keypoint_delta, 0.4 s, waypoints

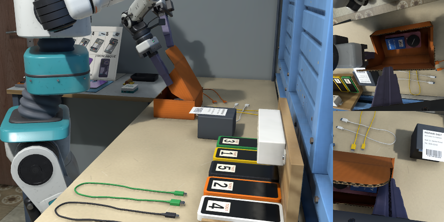R 10 306 1423, 50 86 -11, -23 1 -97, 2. L 13 184 1534, 23 90 -37, 30 30 91, 0. Base. Camera 441, 0 28 96, 100 0 0

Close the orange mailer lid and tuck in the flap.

R499499500506498520497499481 L472520506531488495529489495 B500500500
